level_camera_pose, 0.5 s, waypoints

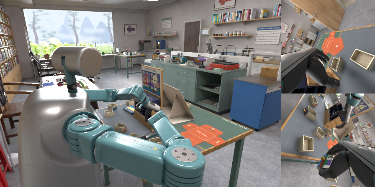R 128 496 704, 34 94 -4, 12 0 99, 48, tips 15 15 124, 21 78 125, 4 78 125. L 66 485 988, -4 96 27, -99 0 -14, 72, tips 15 -4 125, 21 -90 126, 4 -91 126. Base. Camera 628, -1 30 95, 100 3 0
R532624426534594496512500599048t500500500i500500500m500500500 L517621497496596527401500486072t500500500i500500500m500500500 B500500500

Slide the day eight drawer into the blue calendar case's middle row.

R532624426534594496512500599034t501520497i500488498m500492498 L541630496478591534417500444072
